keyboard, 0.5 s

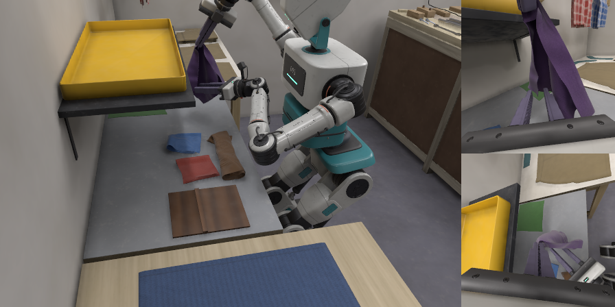R -111 418 1355, -51 84 21, 86 50 9, 3. L -114 601 1350, -88 21 43, 44 0 90, 30. Base. Camera 756, 1 56 83, 100 -1 0

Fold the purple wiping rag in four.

R> x3
